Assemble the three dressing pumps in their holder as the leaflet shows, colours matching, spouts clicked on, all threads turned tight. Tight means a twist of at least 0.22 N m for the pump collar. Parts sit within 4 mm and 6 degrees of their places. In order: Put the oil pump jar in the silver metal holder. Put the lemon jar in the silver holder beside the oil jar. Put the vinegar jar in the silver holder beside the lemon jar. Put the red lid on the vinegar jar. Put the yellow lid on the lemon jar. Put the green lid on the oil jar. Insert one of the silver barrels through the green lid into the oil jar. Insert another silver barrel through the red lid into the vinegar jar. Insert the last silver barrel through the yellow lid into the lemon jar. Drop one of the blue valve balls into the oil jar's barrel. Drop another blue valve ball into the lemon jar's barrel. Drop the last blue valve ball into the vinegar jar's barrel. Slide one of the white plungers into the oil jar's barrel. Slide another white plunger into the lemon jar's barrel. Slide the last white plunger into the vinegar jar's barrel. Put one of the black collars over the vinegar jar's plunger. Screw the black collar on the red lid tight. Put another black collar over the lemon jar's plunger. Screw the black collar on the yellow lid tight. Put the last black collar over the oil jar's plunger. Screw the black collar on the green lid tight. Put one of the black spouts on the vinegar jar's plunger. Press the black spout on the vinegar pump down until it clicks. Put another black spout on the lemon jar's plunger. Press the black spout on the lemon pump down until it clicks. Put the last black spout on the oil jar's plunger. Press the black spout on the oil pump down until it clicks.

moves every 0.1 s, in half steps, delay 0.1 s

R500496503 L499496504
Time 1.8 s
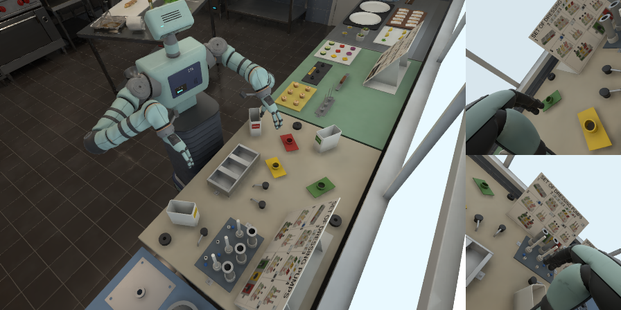C551 R440688404500600500566500425081t513490603i518589604m503590605e356673417 L528692453500600500433500574081t513510603i520411604m505411605e529692528

hold
Li501500500
L500498503m501500500
Li502500500m502500500
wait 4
L503494502i500501500
L522488502500504500500t500498500i500504501m500501500
L545480497500508500500t500489503i500508502m500506501
L576468493500520500500t500499501i500503501m500502500
L599458490498530499500t500499500m500503500
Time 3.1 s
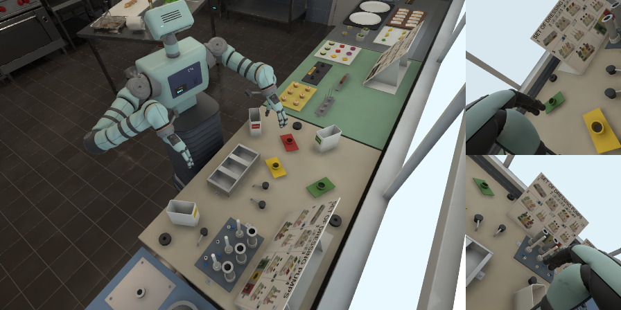C551 R440688404500600500566500425081t513490603i518589604m503590605e356673417 L538688452499600501440499580077t513505605i520417606m505414606e530689528

L606454491498534499500
L600456492498532499500
L586462493497526498500
L569468496497518498500
L551476496498512499500
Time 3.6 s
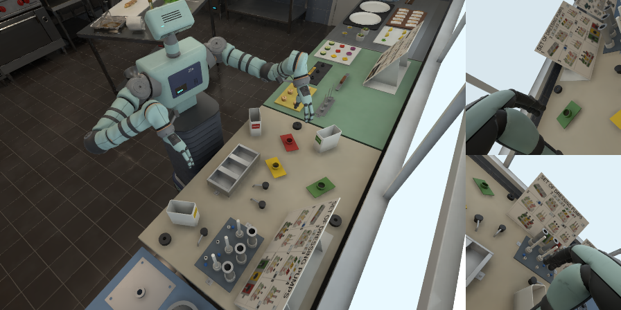C551 R440688404500600500566500425081t513490603i518589604m503590605e356673417 L563678449499600501463499593078t513506604i520416606m505415605e532675526

L532482497
L514490501
L503494502
L500496503498500499500
hold
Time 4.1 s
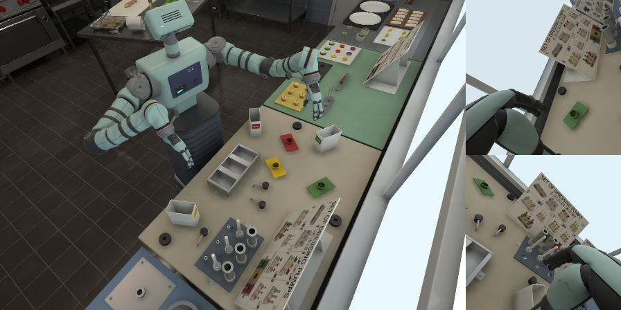C551 R440688404500600500566500425081t513490603i518589604m503590605e356673417 L568676448499600500465499594077t513505605i520416606m505415605e532671524

R499498504 L499500504
R500508503e493488499 L498508503e501512496
R500522500e487482500 L499522502e504526495
R500534500e488494499 L502538501e508542496
R500546500e490504500 L502548501e511552499
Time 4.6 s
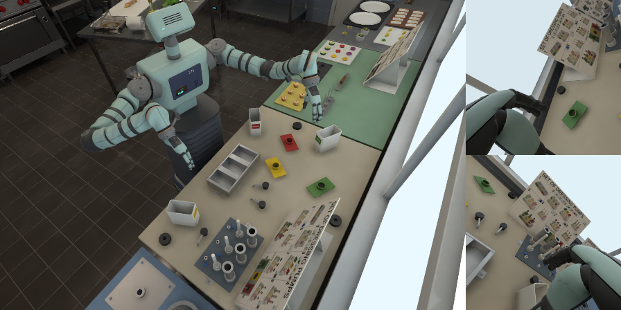C551 R440692404500600500566500425081t513490603i518589604m503590605e354671417 L568680448500600500465500594078t513506604i520416606m505415605e532674524

R500542500502500501500e494512498 L500544500502500501500e512550497
R500536503e498520496 L500538503e514546495
R499538504e498526496 L499540504e516550499
R498536503e498526496 L498536503e516548499
R499534502e501528496 L498534503e517546498
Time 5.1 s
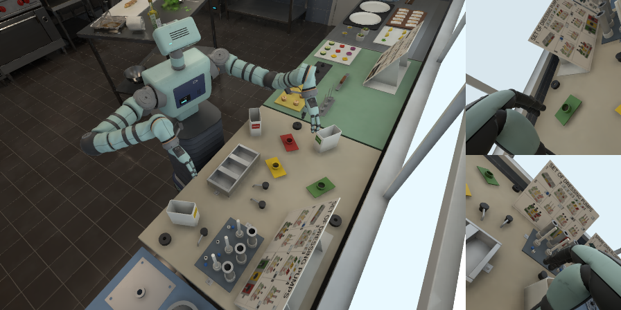C551 R440706404499600501566501425081t513490603i518589604m503590605e352676417 L568695447499600501465499594078t513506604i520416606m505415605e537692524

R499538502e501530496 L499536504e518548499
R499538504e501530496 L499536504e519546502
R499532504e500528497 L496532505e521540506
R498520503498500499500e500524497 L496520505498500499500e524530506
R496506505e500516500 L497504508e518512506
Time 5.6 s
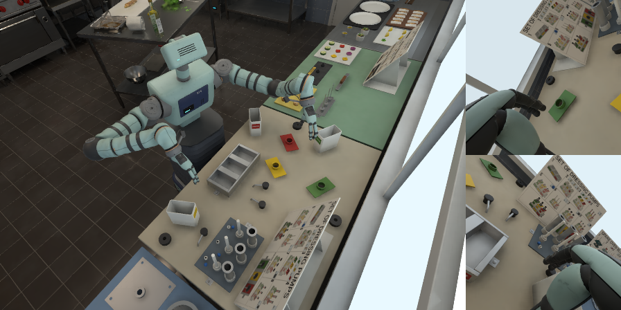C551 R440716404500600500566501425081t513490603i518589604m503590605e351683416 L568705448500600500465500594078t513506604i520416606m505415605e543704526

R496496505 L498494506e509496505
L496490505
R498498503
hold
hold
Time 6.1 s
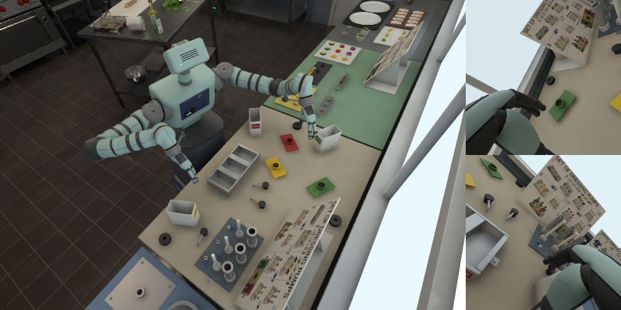C551 R440716405500600500566500425081t513490603i518589604m503590605e350683417 L568704448500600500465500594078t513506604i520416606m505415605e545703527

B502496506
B507488520
B513477536
B518468550
L495500490 B520464558
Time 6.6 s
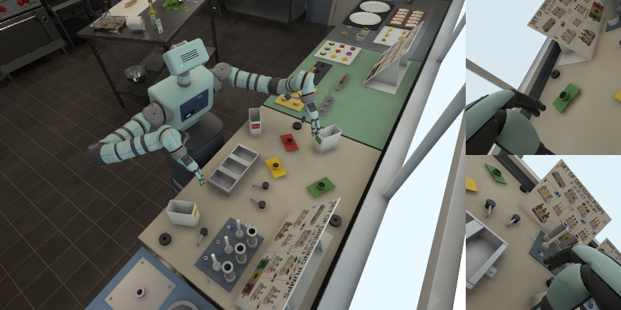C551 R451716398500600500574500432081t513490603i518589604m503590605e360683400 L573704455500600500456500590078t513506604i520416606m505415605e542703530

B521464558
B518468550
B513477538
B507488521
hold
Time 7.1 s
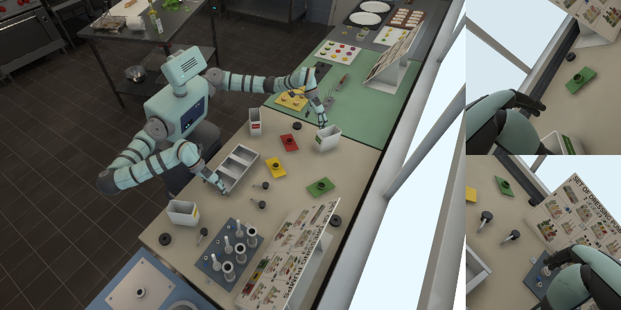C551 R468717388500600501583501445081t513490603i518589604m503590605e377683378 L580704464500600501442500581078t513506604i520416606m505415605e537703535

R497494510499500498500
hold
hold
hold
hold
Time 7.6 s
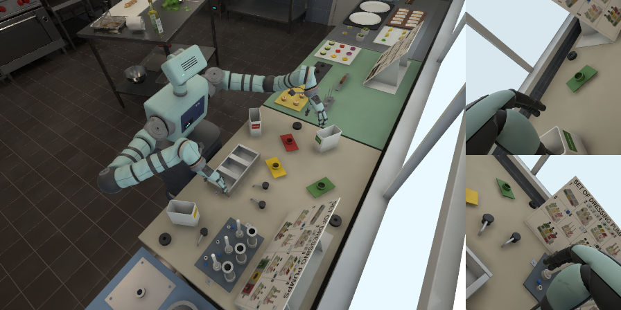C551 R468716389500600500584500445081t513490603i518589604m503590605e378683377 L580704465500600500442500581078t513506604i520416606m505415605e536703535

hold
hold
hold
L501498502
L517508502500504500500
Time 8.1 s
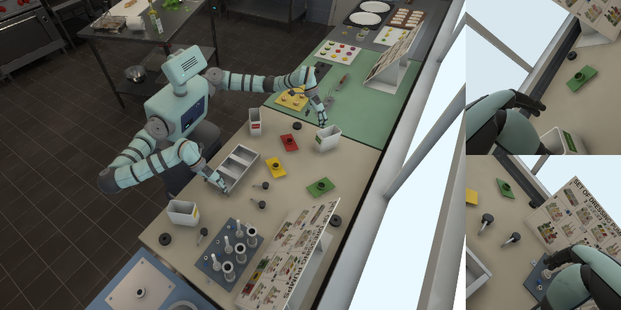C551 R468716389500600500584500445081t513490603i518589604m503590605e378683377 L580704465500600500442500581078t513506604i520416606m505415605e536703535

L535520506500508500500
L553532508500516500500
L569538508499522498500
L566534508499522498500
L553528508499518498500
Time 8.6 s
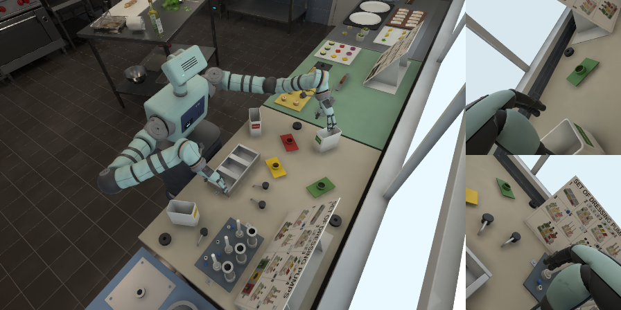C551 R468716389500600500584500445081t513490603i518589604m503590605e378683377 L594712466499600500453500589078t513506604i520416606m505415605e536702531

L536520505499510498500
L522514503500504497500
L511504504
hold
hold
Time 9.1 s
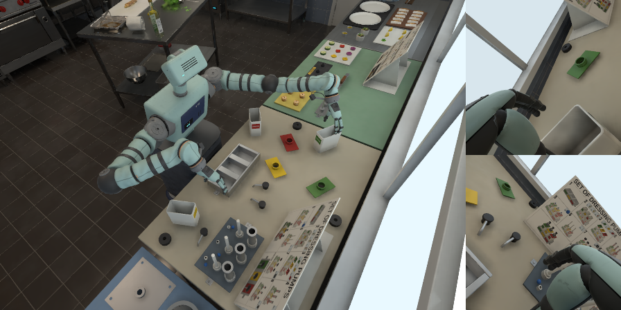C551 R468716389500600500584500445081t513490603i518589604m503590605e378683377 L602717467500600500460500592078t513506604i520416606m505415605e534693524

L495498504
hold
hold
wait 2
L494510505t500495501i500504500m500504500
L494524505
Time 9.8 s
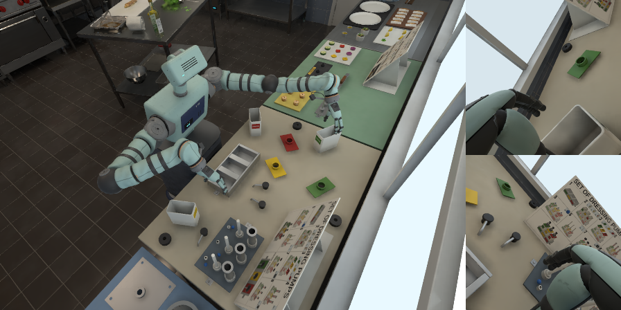C551 R468716389500600500584500445081t513490603i518589604m503590605e378683377 L602717467500600500460500592078t513506604i520416606m505415605e534694524

L495536506t500495500m500504500
L495542506t500498500i500499500m500501500
L495536506t500491501i500503501m500504500
L495526504t500499500i500499500m500501500
L497512502t500493500i500503500m500504500
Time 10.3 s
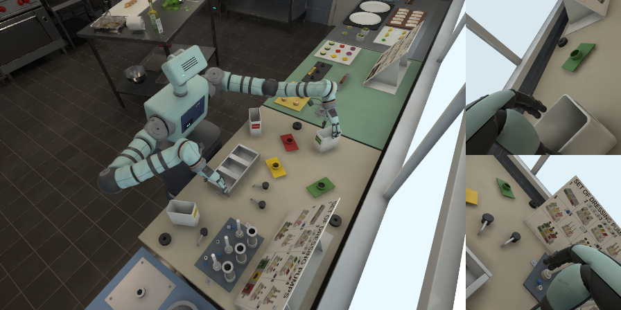C551 R468716389500600500584500445081t513490603i518589604m503590605e378683377 L601727468500600500460500592064t513497605i520421606m505421605e535704528

Lt500504499i500498499m500499500
Lt500500499i500499500m500501500
Lt500505500i500500499m500499500
Lt500503500m500499500
hold
L494496505
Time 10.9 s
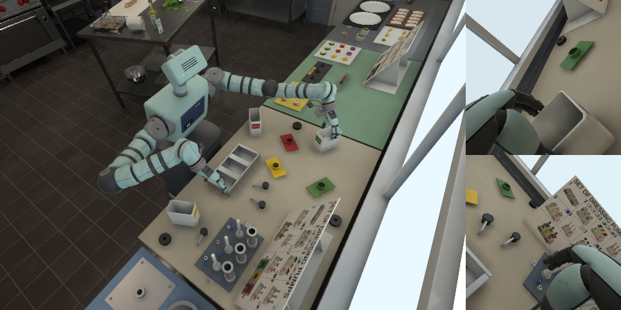C551 R468716389500600500584500445081t513490603i518589604m503590605e378683377 L601729468500600500460500592066t513500605i520421605m505421605e535704527

L492494506
hold
hold
L497498502i500503501m500501500
Lt500496500i500506501m500505500
L497500502i500506500
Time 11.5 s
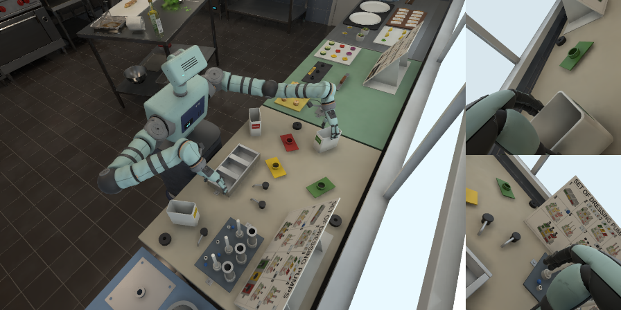C551 R468716389500600500584500445081t513490603i518589604m503590605e378683377 L601728468500600500460500592064t513499605i520424606m505423605e535705528

Li500499500m500505500
Lt500497500m500505500
Lt500497500i500496500m500505500
Lt500497500m500500499
Lt500494500i500503500m500503499
L495494504t500486500i500507501m500507499
L495472504500502500500t501480498i499510500m500511498
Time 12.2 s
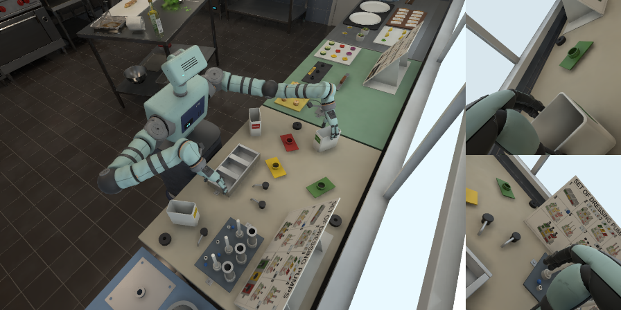C551 R468716389500600500584500445081t513490603i518589604m503590605e378683377 L601729468500600500460500592056t513494605i520424606m505427605e535705528

L494444505500504500500m500512498
L480416513500506500500t500481498i500508500m500514498
L465398524500510500500
L451396534501512502500i500508500
L440400543501514502500
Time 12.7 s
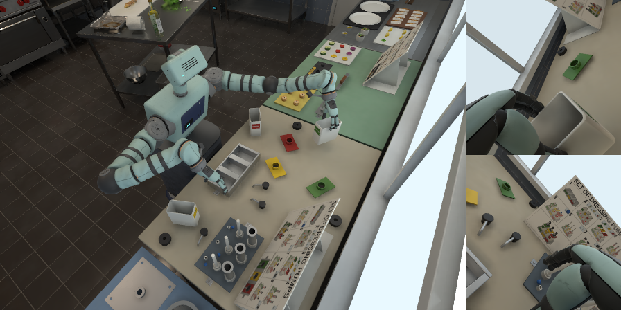C551 R468716389500600500584500445081t513490603i518589604m503590605e378683377 L597712470500600500465500594053t513493605i520427606m505428605e536698529

L432406549501514502500
L427412550502514503500
L422418549502516503500
L414422549502518503500
L410426547504520505500
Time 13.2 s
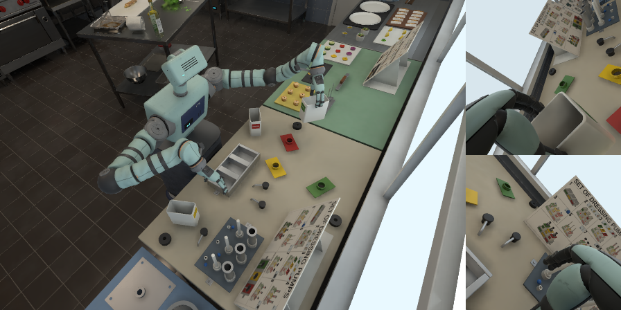C551 R468716389500600500584500445081t513490603i518589604m503590605e378683377 L579688482500600502477498597053t513493605i520428606m505428605e537693541

L405430544504522505500
L400438537504524505500
L394446529504528505500
L387460512505534506500e487456532
L382478496505538506500e490470517
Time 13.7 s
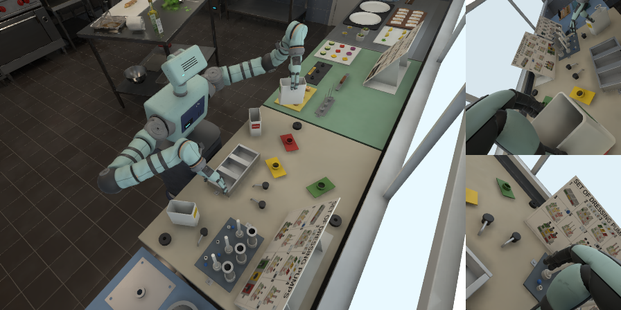C551 R468716389500600500584500445081t513490603i518589604m503590605e378683377 L549669493500600505502495600053t513493605i520428606m505428605e535679558

L386500475504538505500e498488491
L394522455505536504500e502494473
L407540440505534504500e506506455
L417552432505530504500e511526434
L426562428502526503500
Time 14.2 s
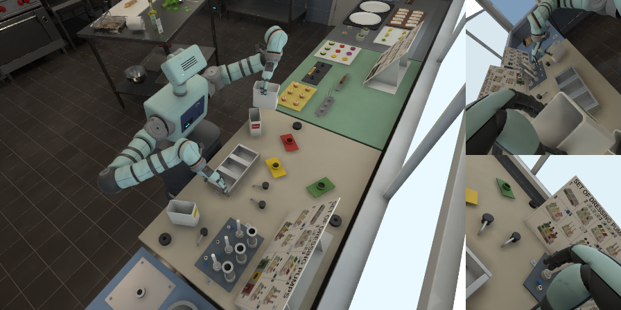C551 R468716389500600500584500445081t513490603i518589604m503590605e378683377 L523673484500599510533490594053t513493605i520428606m505428605e535677553

L435568426501522502500
L440576427501518502500
L446580431501514502500
L451580434500512503500e492570429
L454578439498510501500e488572434
